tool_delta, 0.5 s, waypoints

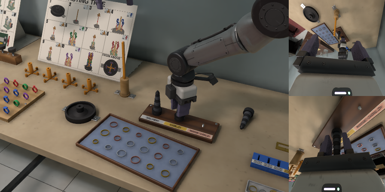R 116 607 800, 1 100 0, 40 0 -92, 31. L -98 350 1042, 10 96 -25, 92 0 38, 94. Base. Camera 670, 0 57 82, 100 0 0

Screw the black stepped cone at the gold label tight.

R500500500500499381500 L500500500 B500500500
